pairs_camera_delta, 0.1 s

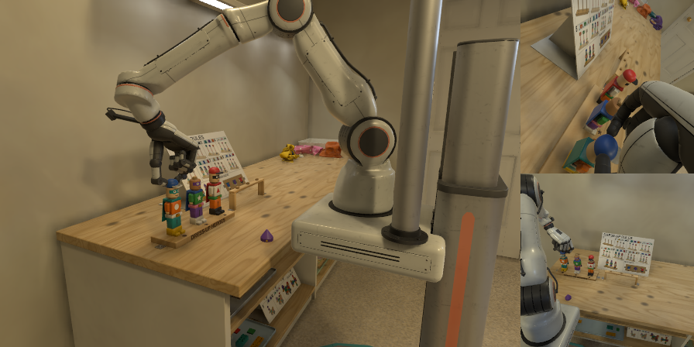R -257 35 985, 1 99 15, 49 -13 86, 18, tips 25 39 155, 25 92 156, 9 64 89, -14 61 80, -31 59 73. Base. Camera 415, 0 -98 -21

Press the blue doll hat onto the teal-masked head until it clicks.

position x=+0 y=+0 z=+0 grip=-15 thumb thumb_x=+1 thumb_y=+7 thumb_z=-2 index index_x=+0 index_y=-5 index_z=-1 middle middle_x=+0 middle_y=+0 middle_z=+0 ring ring_x=+0 ring_y=+0 ring_z=+0 little little_x=+1 little_y=+0 little_z=+0 | base forward=+0 left=+0 turn_left=+0.0
